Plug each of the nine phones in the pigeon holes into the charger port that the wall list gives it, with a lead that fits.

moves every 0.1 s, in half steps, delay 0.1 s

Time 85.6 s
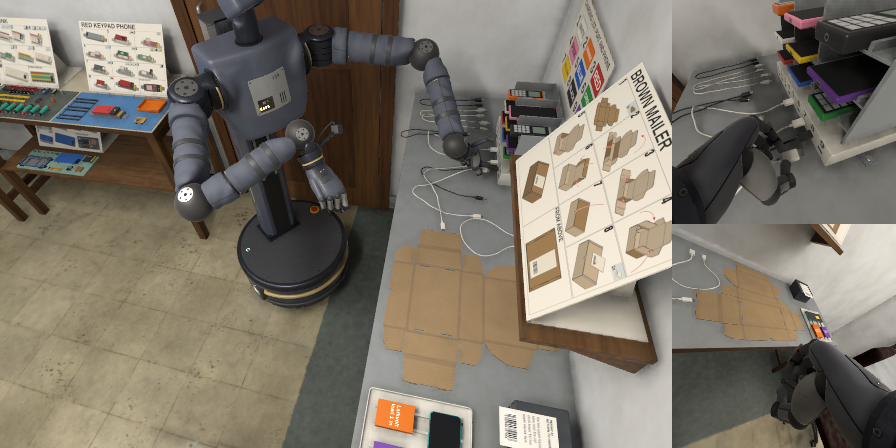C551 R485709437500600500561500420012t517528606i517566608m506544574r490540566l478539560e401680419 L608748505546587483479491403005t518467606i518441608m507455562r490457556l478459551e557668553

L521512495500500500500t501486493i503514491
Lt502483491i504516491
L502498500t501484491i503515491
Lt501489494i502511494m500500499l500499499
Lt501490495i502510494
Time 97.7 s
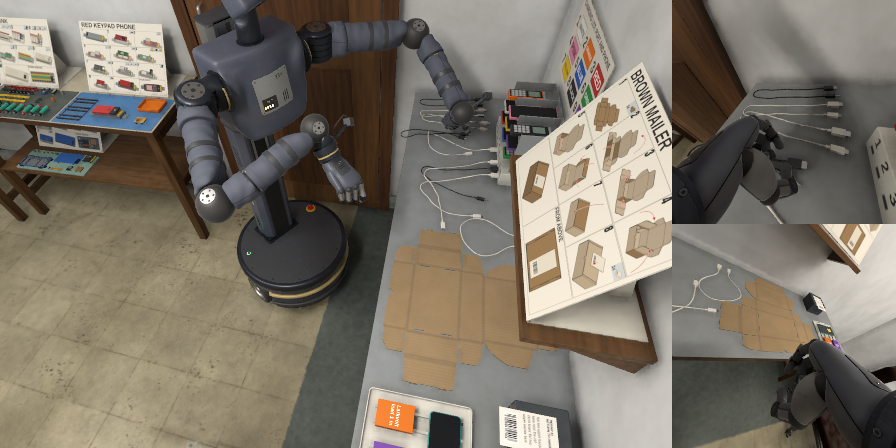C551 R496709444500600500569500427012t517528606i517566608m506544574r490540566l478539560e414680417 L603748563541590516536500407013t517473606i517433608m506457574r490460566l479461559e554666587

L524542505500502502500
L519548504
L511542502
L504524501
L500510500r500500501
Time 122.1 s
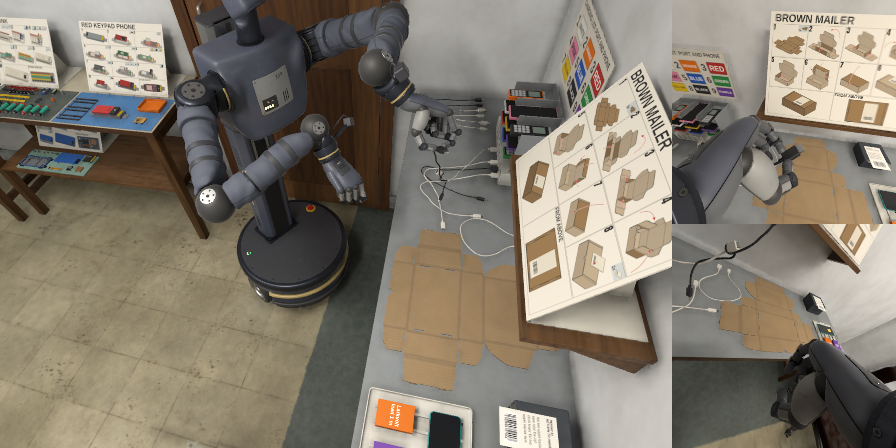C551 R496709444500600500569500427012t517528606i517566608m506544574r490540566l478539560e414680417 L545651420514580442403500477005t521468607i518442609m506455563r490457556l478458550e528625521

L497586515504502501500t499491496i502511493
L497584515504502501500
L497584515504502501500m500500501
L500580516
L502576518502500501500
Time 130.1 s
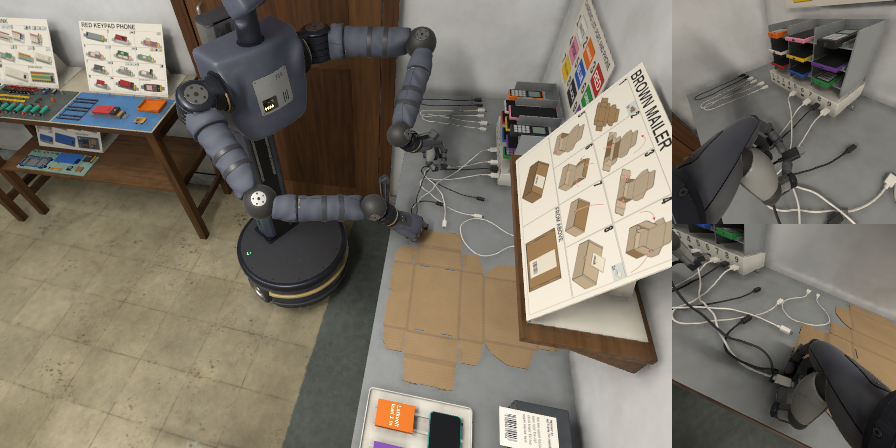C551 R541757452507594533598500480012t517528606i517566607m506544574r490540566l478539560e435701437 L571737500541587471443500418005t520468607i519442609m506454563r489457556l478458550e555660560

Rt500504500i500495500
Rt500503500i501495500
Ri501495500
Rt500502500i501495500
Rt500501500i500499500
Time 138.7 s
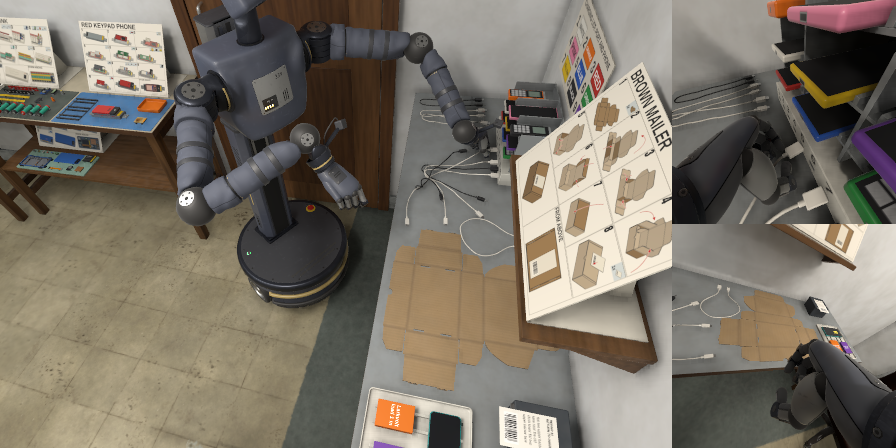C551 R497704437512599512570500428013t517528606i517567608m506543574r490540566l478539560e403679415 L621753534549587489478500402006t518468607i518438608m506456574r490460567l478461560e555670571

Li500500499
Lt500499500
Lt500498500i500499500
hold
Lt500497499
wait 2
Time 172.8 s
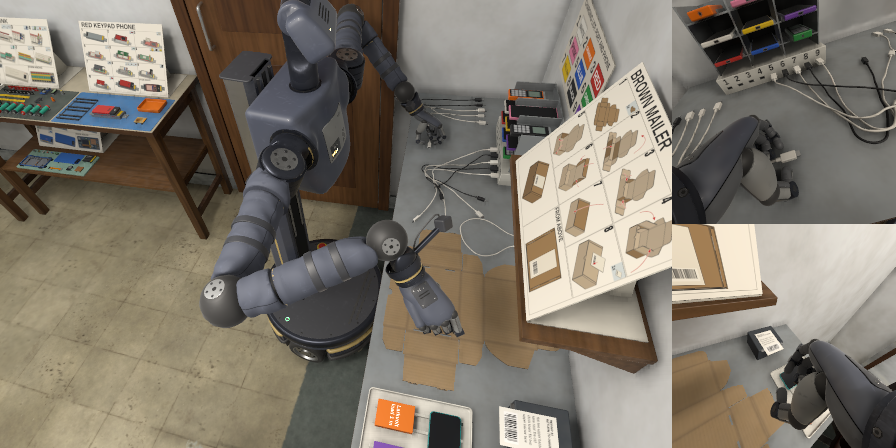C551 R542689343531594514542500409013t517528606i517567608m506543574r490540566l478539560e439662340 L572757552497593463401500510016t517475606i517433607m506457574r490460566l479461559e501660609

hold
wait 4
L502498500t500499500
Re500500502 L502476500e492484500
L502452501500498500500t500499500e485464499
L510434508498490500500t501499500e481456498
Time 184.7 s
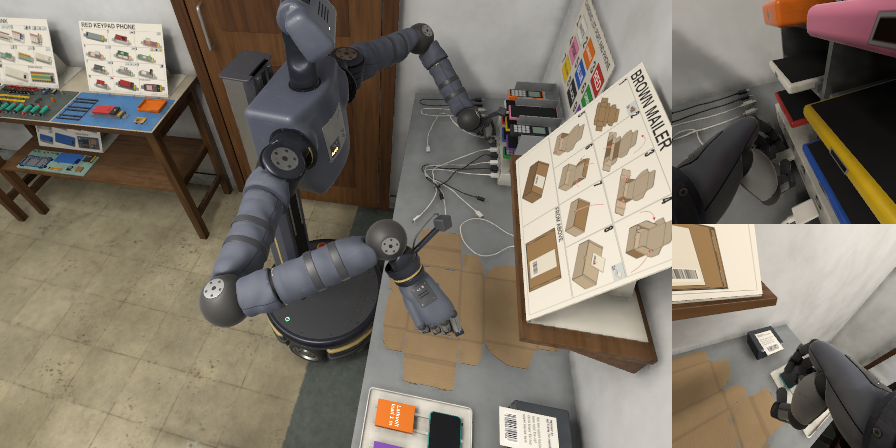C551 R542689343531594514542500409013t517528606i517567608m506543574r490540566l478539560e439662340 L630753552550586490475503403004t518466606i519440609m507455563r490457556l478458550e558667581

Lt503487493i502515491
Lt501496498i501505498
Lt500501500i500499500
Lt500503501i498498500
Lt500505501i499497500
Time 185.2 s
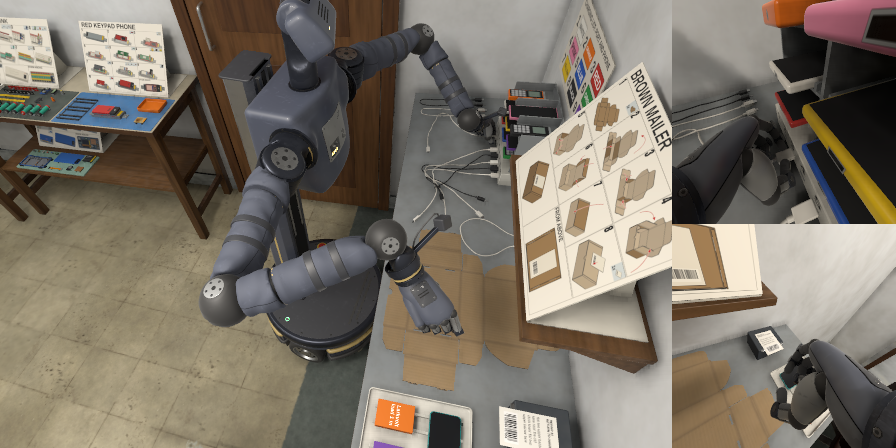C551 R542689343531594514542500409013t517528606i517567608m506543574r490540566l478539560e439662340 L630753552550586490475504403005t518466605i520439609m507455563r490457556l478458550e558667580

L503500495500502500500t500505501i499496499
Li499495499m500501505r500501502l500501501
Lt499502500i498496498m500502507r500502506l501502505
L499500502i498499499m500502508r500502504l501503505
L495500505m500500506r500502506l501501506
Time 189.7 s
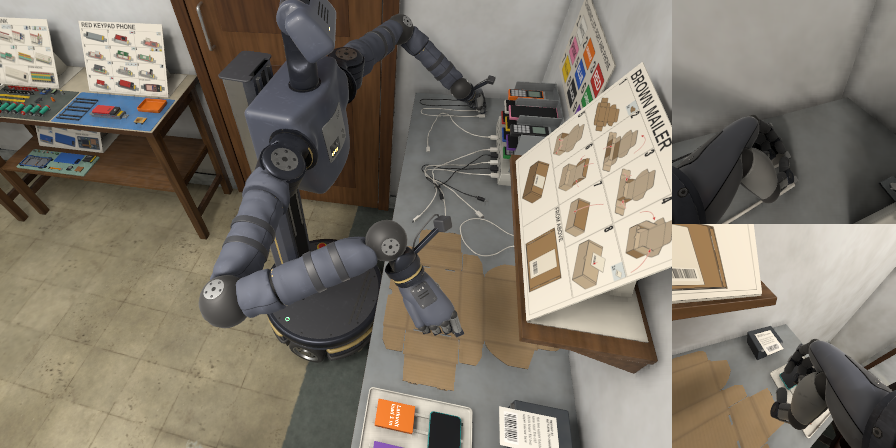C551 R542689343531594514542500409013t517528606i517567608m506543574r490540566l478539560e439662340 L634755598552585487476500403000t518463606i518441608m507456574r490460566l479461560e542665595

L522502491500514500500t500500499i500501500
L520500491500512500500t500499499
L519498492500512500500i500502499
L519498492500512500500
L517500494500510500500i500501499
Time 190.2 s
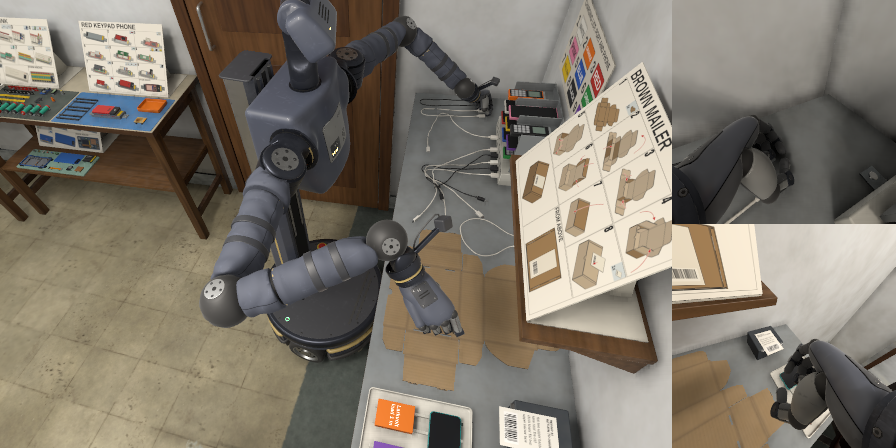C551 R542689343531594514542500409013t517528606i517567608m506543574r490540566l478539560e439662340 L639756595549585481464500407000t517464607i518442609m507456574r490460566l479461560e545666593

L509500496
hold
hold
L500498500t501502499i500498500
L496486501t500509500i499491500
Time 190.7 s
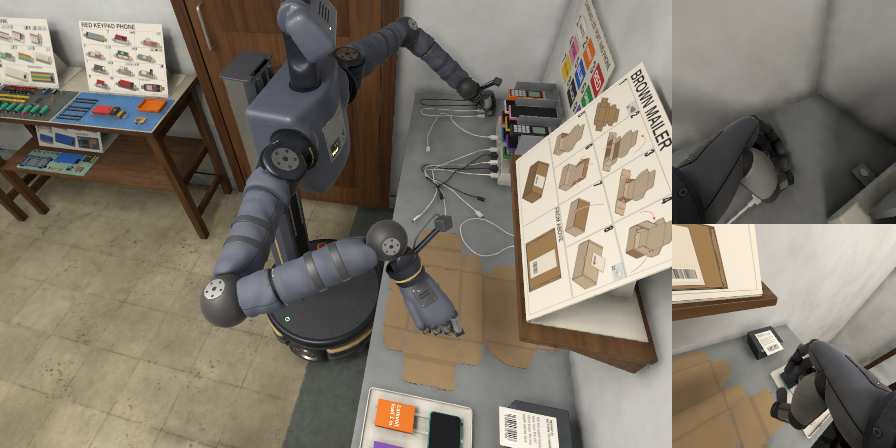C551 R542689343531594514542500409013t517528606i517567608m506543574r490540566l478539560e439662340 L642755594548585479460500408000t517464607i518442608m507456574r490460566l479461560e546666592

L491470504
L481468508500496500500
L472474511500494502500t500502500
L472480511500494502500
L475484508500494502500
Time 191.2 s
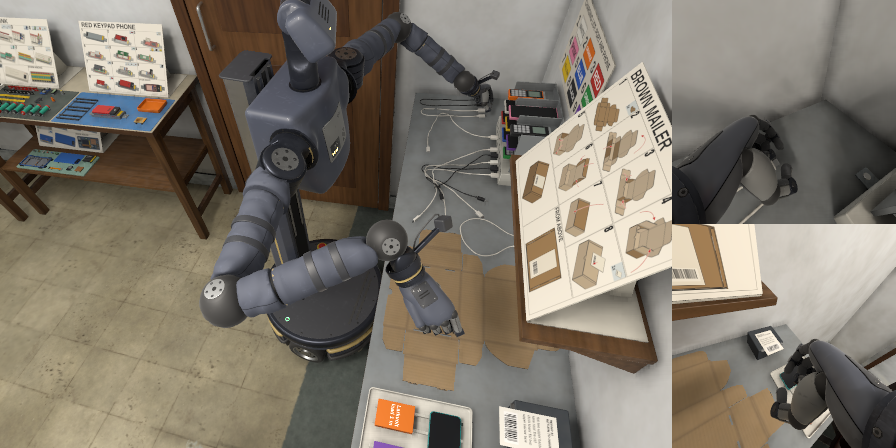C551 R542689343531594514542500409013t517528606i517567608m506543574r490540566l478539560e439662340 L637749596548585481463500407013t517472607i517433608m507456574r490460566l479461560e540664596

L487492505
L496498501
hold
hold
L499504502498508500500t500501500i500499500
L497508505498518500500
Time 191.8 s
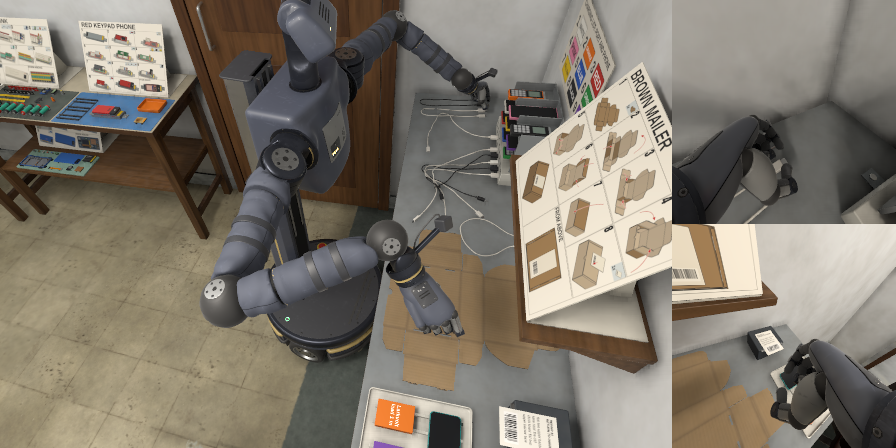C551 R542689343531594514542500409013t517528606i517567608m506543574r490540566l478539560e439662340 L635748597548586481464500407013t517472607i517433608m507456574r490460566l479461560e537663598

L495510505499522502500
L497510505497522503500
L497510503497522503500
L497510505499522502500
L497510505499524502500
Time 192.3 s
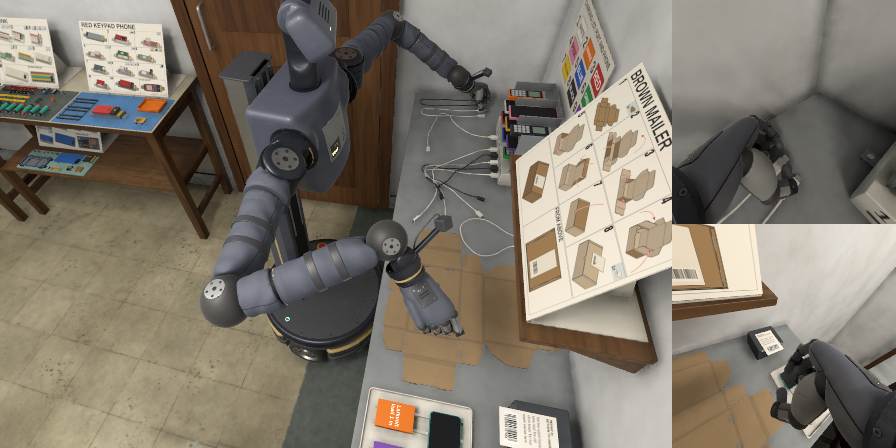C551 R542689343531594514542500409013t517528606i517567608m506543574r490540566l478539560e439662340 L633750598541586470446496416014t517473607i517432608m506456574r490460566l479461560e535663599

L495512505497524503500
L495514503497522503500
L497516503499520502500
L500522502499512502500
L500528502
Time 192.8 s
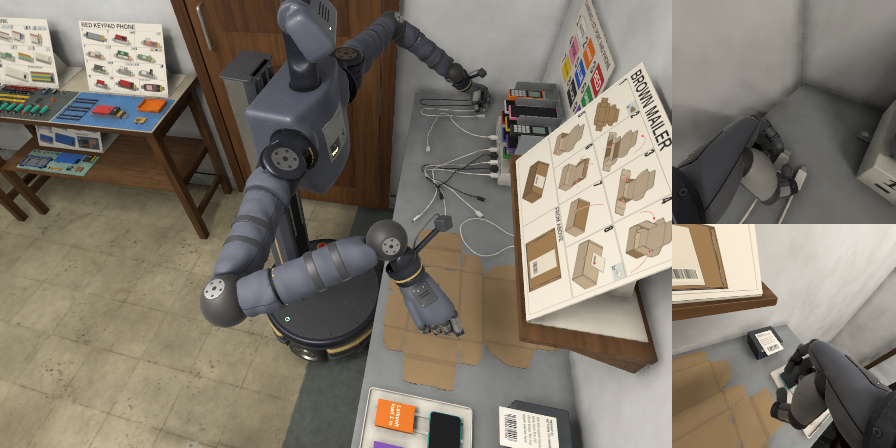C551 R542689343531594514542500409013t517528606i517567608m506543574r490540566l478539560e439662340 L632754598532586461431493428014t517473607i517432608m506456574r490460566l479461560e535664599

L498524499500502500500
hold
hold
hold
L500514500502500510500r500499501e503504497
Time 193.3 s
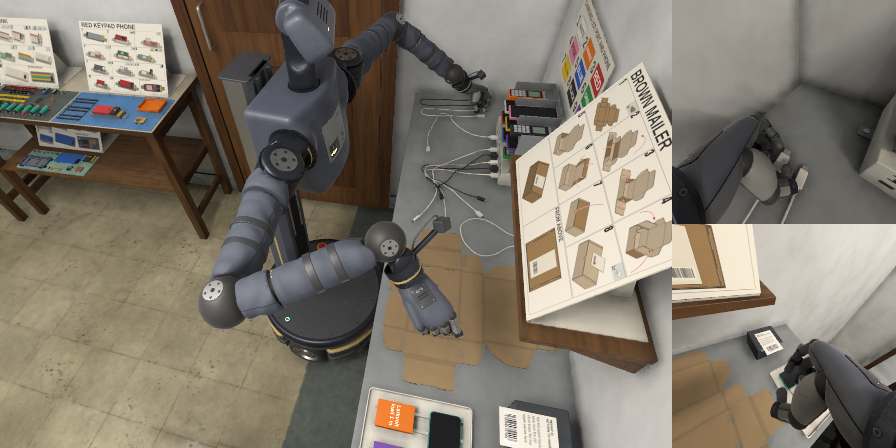C551 R541689342531594514542500409013t517528606i517567608m506543574r490540566l478539560e439662340 L632755599532587463430496429014t517473607i517432608m506456574r490460565l479461560e537664598

L500508500510500518500e503502497
L500506498516502523500
L499506494518502523500
L499506496517502521500r501499501
L500506498516502517500
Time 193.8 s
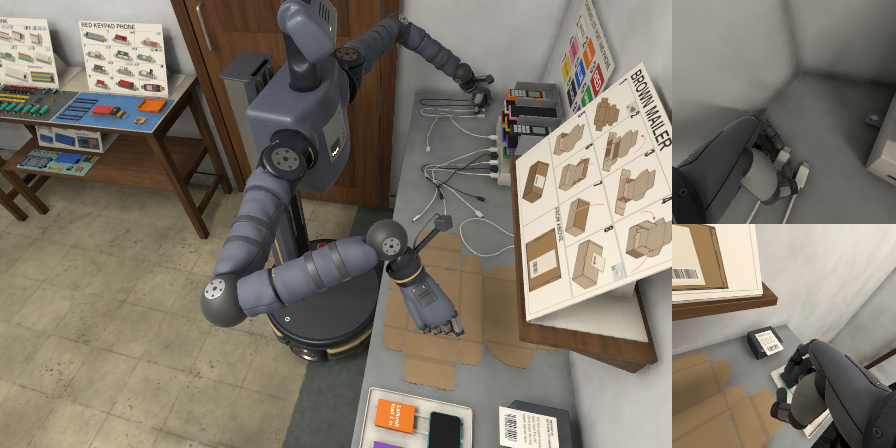C551 R542689343531594514542500409013t517528606i517567608m506543574r490540566l478539560e439662340 L632757599516595475430493429015t517474607i517432608m506456574r490460566l479461560e539665597

L500506500511500510500
Lr500501499
hold
hold
L496504501t500495500i500504501r499500500
L494506501
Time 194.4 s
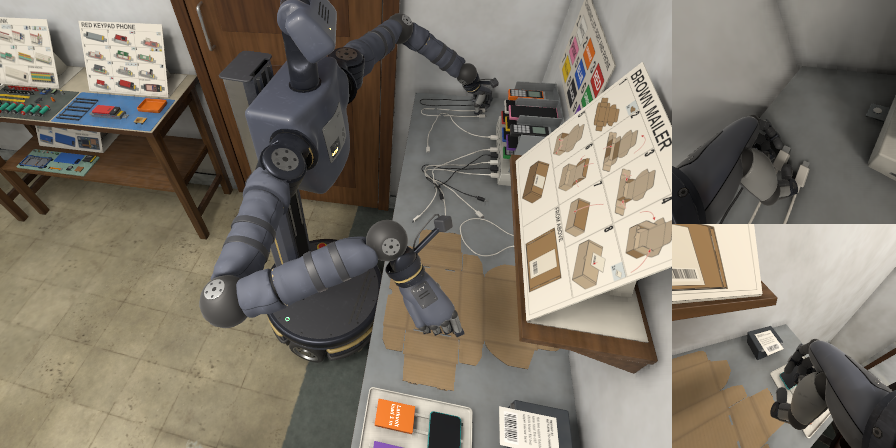C551 R542689343531594514542500409013t517528606i517567608m506543574r490540566l478539560e439662340 L632757599511598481430494429014t517473607i518433607m506456574r491460566l479461560e542665595

Li500504501
Li500505500
Li500500501
Lt501496497i501506497m500500499r500500499l500500499
Lt501488493i502511494m500500497r500500497l500500497
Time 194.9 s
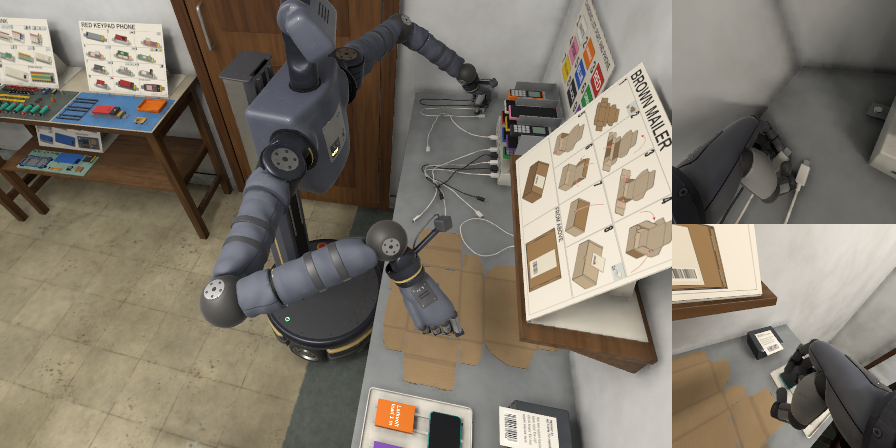C551 R542689343531594514542500409013t517528606i517567608m506543574r490540566l478539560e439662340 L631757599511598481430494429007t517469607i518438607m506456574r490460566l479461560e541665595

L498500499t502483490i503517490
L499480496t502485492i503515492m500500497r500500497l501500497
L500462490t502484492i502516492m500500497r500500497l501499497
L489462463497494495500t503489495i500512495m500500497
L477474436495488489500t502494497i499508496m500500497r500500497l500500498
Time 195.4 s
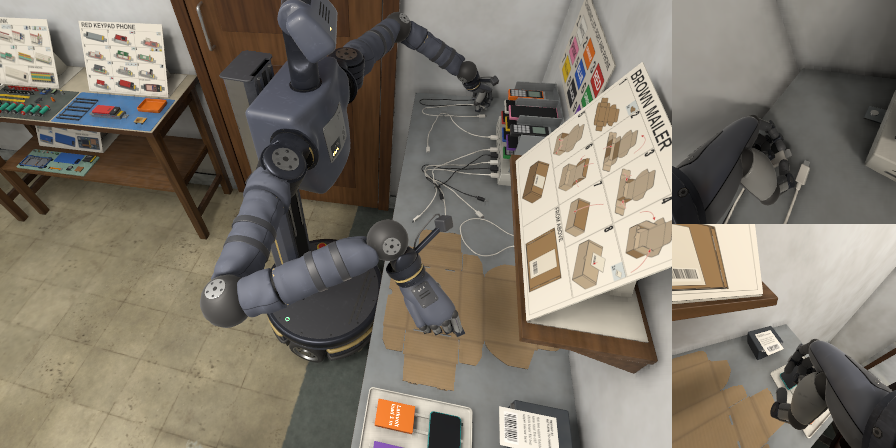C551 R542689343531594514542500409013t517528606i517567608m506543574r490540566l478539560e439662340 L631753598511598481430494429004t517466605i520439607m507456570r490460562l479460556e539664597

L469484419496484484500t502493496i499509495m500500497r500499497l500500498
L466494418496484484500t503490495i501510494m500500497l500500498
L472510426497486486500t502488493i502512493m500500497r500499497l500499498
L479526445498490490500t502486492i503514492m500500497l500499498
L488534468497494495500t502487493i503513493r500499498
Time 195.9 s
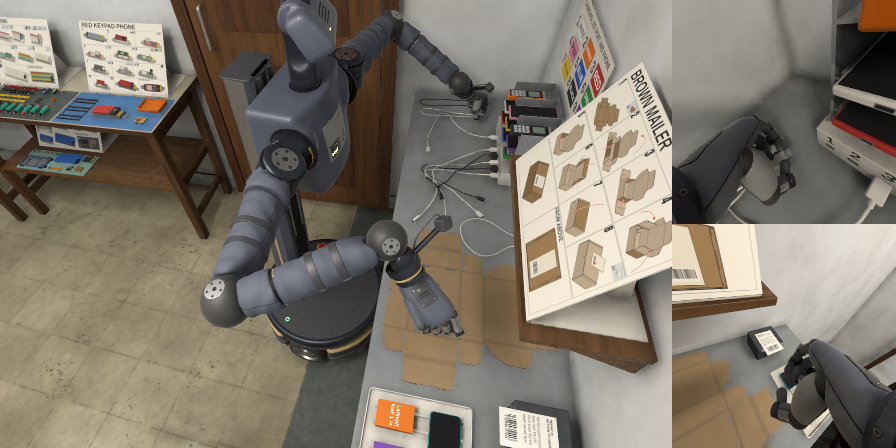C551 R542689343531594514542500409013t517528606i517567608m506543574r490540566l478539560e439662340 L624750579525595480440499420004t518467606i518440607m507456565r490459558l479460553e535663599

L495534489t501492496i501509496m500499498l500499498
L498522500t501493497i499507496r500499499l500499499
Lr499498499
hold
hold
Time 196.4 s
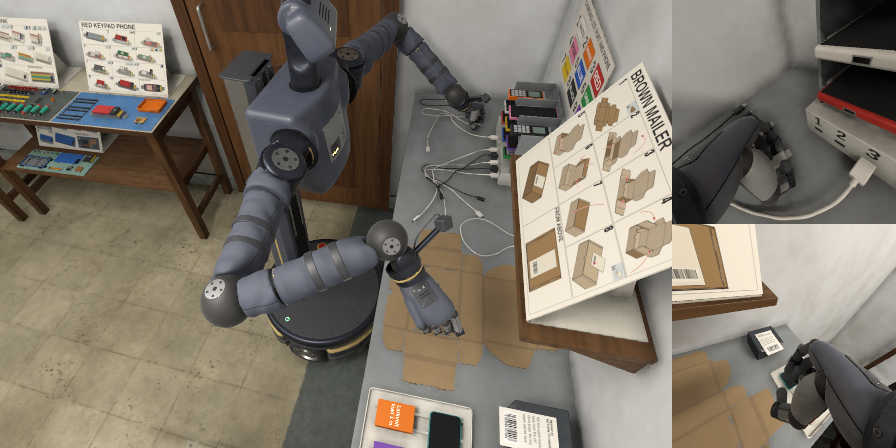C551 R542689343531594514542500409013t517528606i517567608m506543574r490540566l478539560e439662340 L622757575528594480442500419005t518467606i518440608m507455562r490458556l478458550e538665597

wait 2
Lt501495498i501505498
Lt500499499i500501499
Lt500501500i500499500
Lt500503501i500498500
Lt500504500i500497500
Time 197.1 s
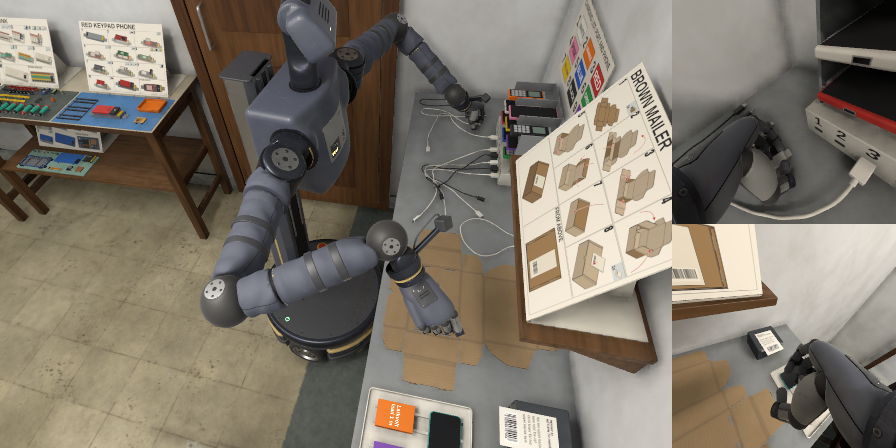C551 R542689343531594514542500409013t517528606i517567608m506543574r490540566l478539560e439662340 L622756575528594480442500419006t518467606i518439608m507455562r490457555l478458550e538665597

Lt500505501i499495500m500500501r500501501l500500501
Lt500503500m500501505r500502504l500502504
Lm500502507r501503505l501503504
Lm500502508r500501506l501501503
Lm500500506l501502503
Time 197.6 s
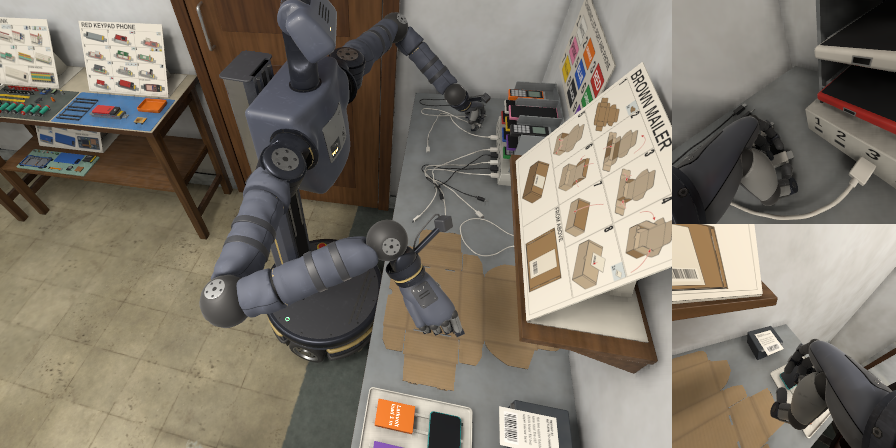C551 R542689343531594514542500409013t517528606i517567608m506543574r490540566l478539560e439662340 L622756575528594480442500419013t518473607i517433608m507456567r490459559l478460554e538665597

L498494500m500499504r500500502l501502503
L493476504m500499503r500500502l501501503
L485462508499496496500r500500502
L473466515496490493500r500500502
L467476516494486491500r500500502l500500501
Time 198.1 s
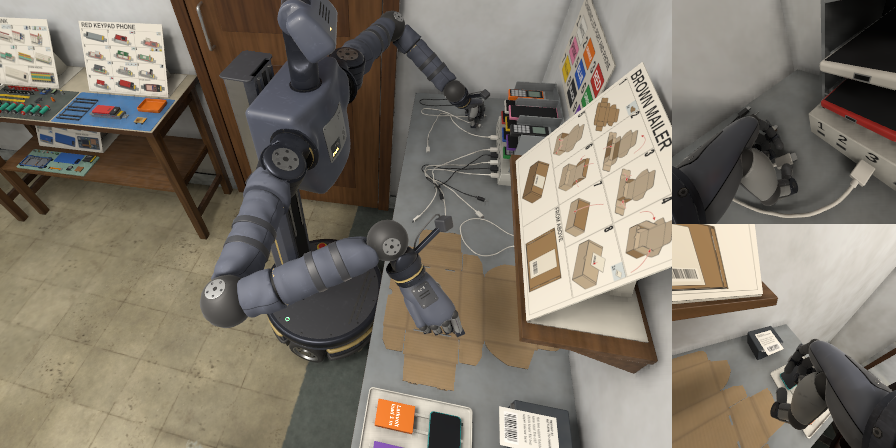C551 R542689343531594514542500409013t517528606i517567608m506543574r490540566l478539560e439662340 L621752576529593480443500418013t518473607i517433608m507456574r490460564l479462558e534664600

L467484516494486493500
L474490512496490493500l500500501
L485494508l500499501
hold
hold
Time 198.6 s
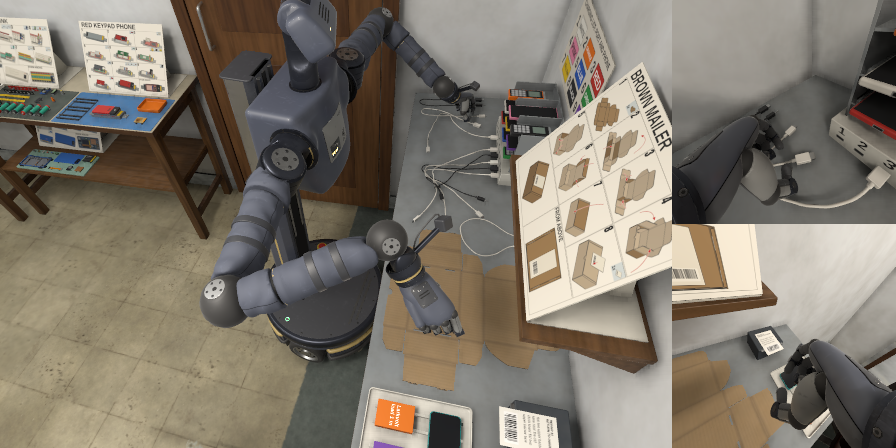C551 R542689343531594514542500409013t517528606i517567608m506543574r490540566l478539560e439662340 L614748579537590479451500413013t518473607i517433608m507456574r490459566l479461559e526662603

hold
hold
L517522494498510500500
L530544489499518502500
L526552490500516502500
L515544494500508500500
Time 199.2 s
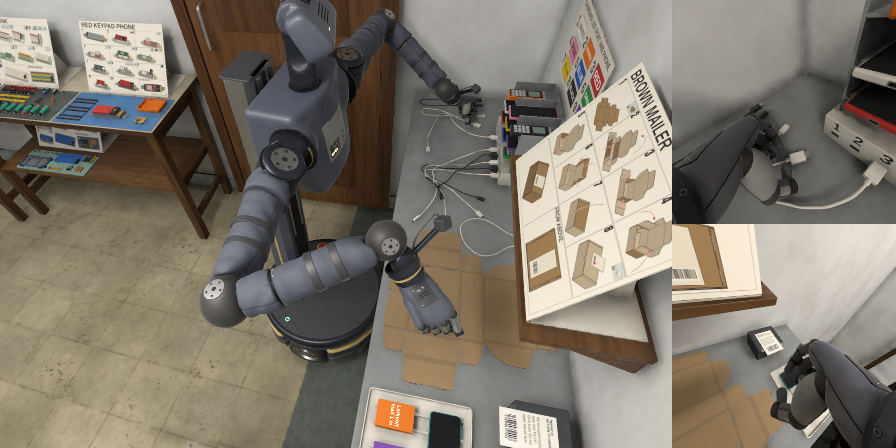C551 R542689343531594514542500409013t517528606i517567608m506543574r490540566l478539560e439662340 L617752578535591476445499416013t518473607i517433608m507456574r490459566l479461560e530663602

L504526499
hold
hold
Lt499501501
L498508500t499500501
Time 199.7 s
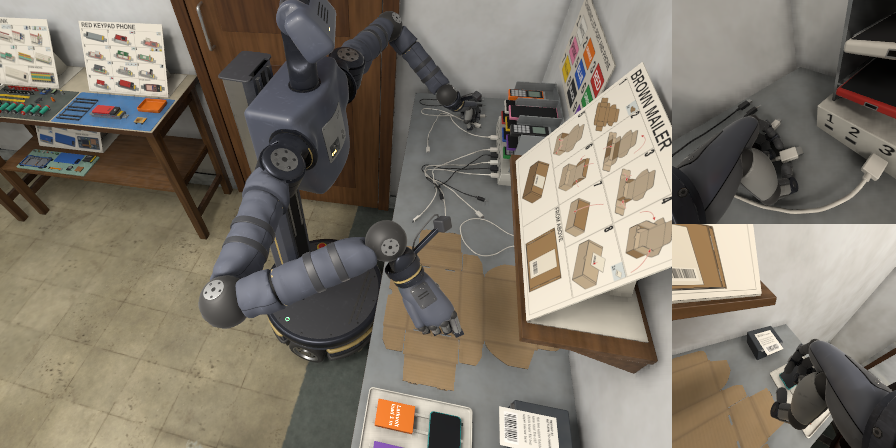C551 R542689343531594514542500409013t517528606i517567608m506543574r490540566l478539560e439662340 L619757577535590475442500419012t518472606i517433607m507456574r490459566l479461560e534664600

L498508500502500500500t499496501i500504501
hold
L499510502502500500500t499496500i500505500
L499510502502500500500i501505500
Li501505500
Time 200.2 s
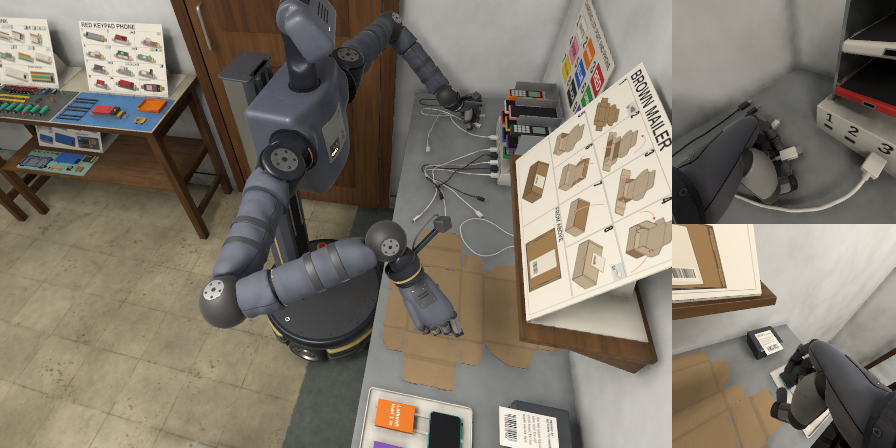C551 R542689342531594514542500409013t517528606i517567608m506543574r490540566l478539560e439662340 L619757577535590476442501419008t519469606i518437608m507456574r490459566l479461560e534665600

Lt499502500i501505500
Lt499498499i500503498
Lt500490496i502509495m500500497r500500497l500500498
L499494502t501482492i503514491l501500497
L499474502499500502500t501482491i503516490m500500497r500500497
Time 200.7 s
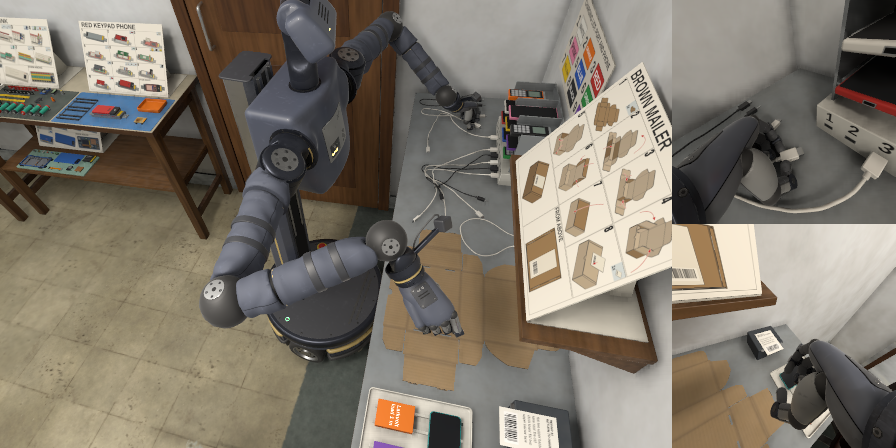C551 R542689343531594514542500409013t517528606i517567608m506543574r490540566l478539560e439662340 L619757577535590476442502419005t519468605i519441607m507456574r490459565l479461559e534665600

L500456502t501483492i503517491m500500497r500500497l501499497
L500452500498500500500t500487494i503513493m500500497r500500497
L498466499t500492496i502509495m500500497r500500497l500500498
Lm500500497r500500497l500500498
Lm500500497l500500498
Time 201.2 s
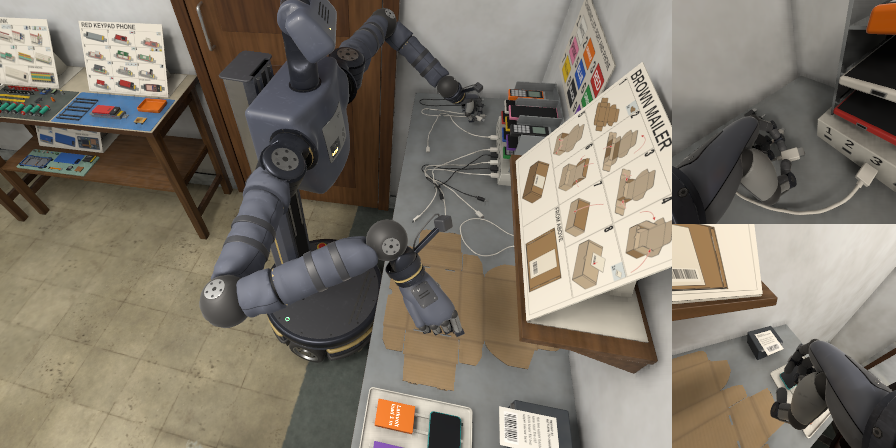C551 R542689343531594514542500409013t517528606i517567608m506543574r490540566l478539560e439662340 L619748577535591475442500419004t519467606i521441608m507456568r490460560l479460555e528663602

Li500509495m500500497r500499497l500499498
L500500502
Lm500499497l500499498
hold
L499500496500492500500r499499499l500499499
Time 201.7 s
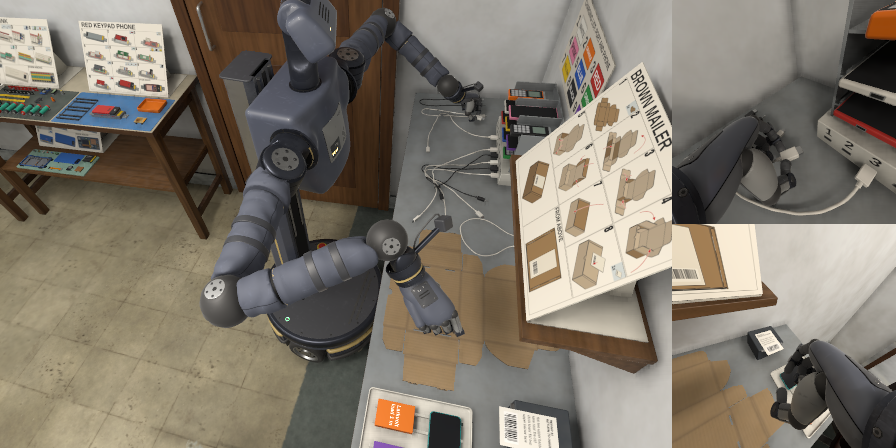C551 R542689343531594514542500409013t517528606i517567608m506543574r490540566l478539560e439662340 L619748577534591475442500419004t518467606i518440608m507456564r490459557l478459552e528663602

L498498492500482500500
L499496486500476498500
L498496484500470498500
L498496482500466498500
L500498482500466498500e541502480
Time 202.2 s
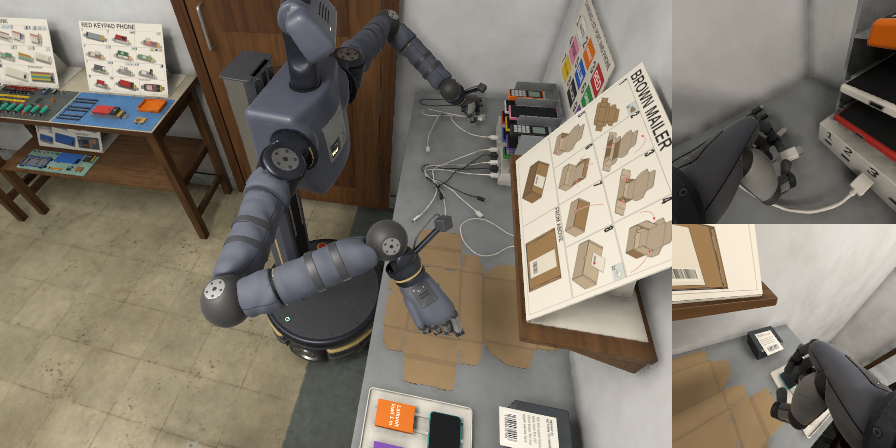C551 R542689343531594514542500409013t517528606i517567608m506543574r490540566l478539560e439662340 L619748575539590481456500410005t519467606i518440608m507455563r490458556l478458551e532663601

L516508482500472500500r500499500e554504469
L535518482500478500500t501491496e563506461
L543526484500486500500
L542526488
L527518494t500492496
